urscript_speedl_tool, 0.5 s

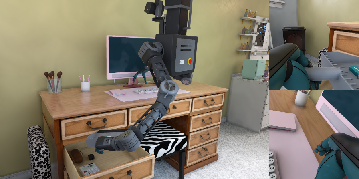R 58 342 1821, -6 99 -12, -98 -3 21, 96, tips 15 -12 123, 21 106 124, 4 106 125, -13 107 122. L -149 524 919, -21 76 62, 97 26 1, 0, tips 13 -40 121, 20 -45 124, 4 -47 122, -12 -43 119. Base. Camera 1250, 1 22 97, 100 -3 0

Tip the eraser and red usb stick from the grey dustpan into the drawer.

speedl(in_tool([0.000, 0.000, 0.000, 0.00, 0.00, 0.00]), a=5) # right
rq_move(0) # right
set_thumb([0.000, 0.000, 0.000]) # right
set_index([0.000, 0.000, 0.000]) # right
set_middle([0.000, 0.000, 0.000]) # right
set_ring([0.000, 0.000, 0.000]) # right
speedl(in_tool([-0.083, 0.039, 0.125, -0.02, -0.24, 0.06]), a=5) # left
rq_move(255) # left
set_thumb([0.000, 0.000, 0.000]) # left
set_index([0.000, 0.000, 0.000]) # left
set_middle([0.000, 0.000, 0.000]) # left
set_ring([0.000, 0.000, 0.000]) # left
set_base([0.000, 0.000, 0.000])
